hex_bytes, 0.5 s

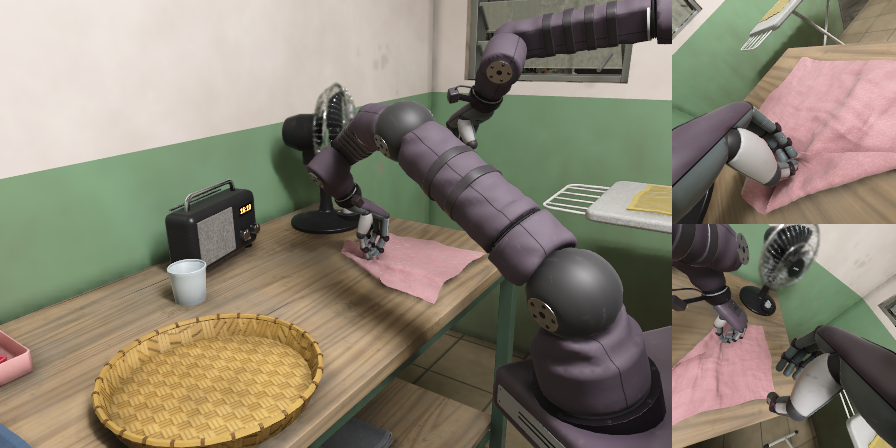R 257 278 1152, 0 100 0, -30 0 95, 33, tips 15 18 139, 21 66 140, 4 66 140, -12 67 136, -27 70 121. L 71 502 1240, 0 100 0, -85 0 -52, 0, tips 15 -31 141, 21 -46 142, 4 -46 141, -13 -42 136, -27 -45 121. Camera 1339, -1 32 95, 100 3 0

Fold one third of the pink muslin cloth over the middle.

800800800800800800B4E8008008008008008008008008008008008008008008007D091E70481B7FA801FFF80D78C7DA7F283C7EB7FF82A7F4800800800800800800
